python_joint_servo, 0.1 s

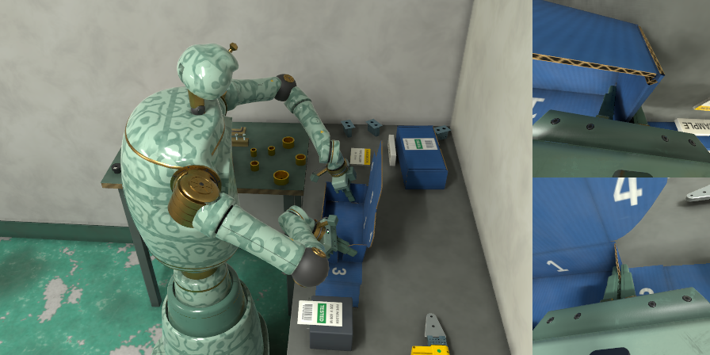R joints 71 23 -111 112 37 -110 148, 477 -78 55, 81 -5 -58, -7 -100 -1, 2. L joints 81 42 -104 103 67 -74 85, 519 206 32, 39 3 -92, 19 98 11, 19. Torso joints 320. Base. Camera 260 -1200 1222, -2 79 -61, 100 -2 -5
right.servo_j([1.241, 0.396, -1.942, 1.951, 0.644, -1.924, 2.579])
right.gripper.move(0.002)
left.servo_j([1.406, 0.734, -1.820, 1.790, 1.164, -1.284, 1.477])
left.gripper.move(0.019)
torso.move(0.320)
base.move(0.000, 0.000, 0.000)

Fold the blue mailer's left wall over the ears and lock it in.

right.servo_j([1.235, 0.389, -1.958, 1.927, 0.625, -1.905, 2.578])
right.gripper.move(0.003)
left.servo_j([1.390, 0.716, -1.843, 1.749, 1.136, -1.242, 1.469])
